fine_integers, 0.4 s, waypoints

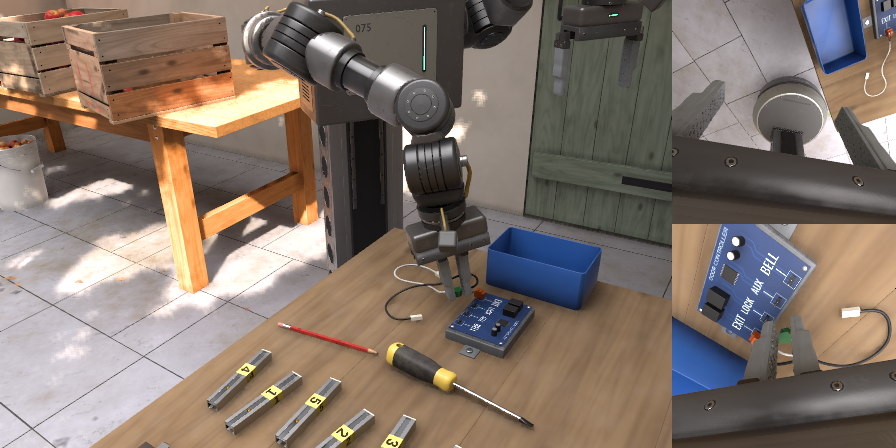R 675 -102 55, 5 20 -98, -13 -97 -20, 15. L 572 177 319, 0 0 -100, 0 -100 0, 110. Camera 1373 -471 548, -87 23 -43, 28 96 -5
67500,-10201,5537,-29344,1947,-498,1450,57202,17743,31942,31414,-19,-5,11000

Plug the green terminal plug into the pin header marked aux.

66562,-10583,4937,-26301,-6732,-881,1022,57180,17759,31950,31414,-19,-3,11000
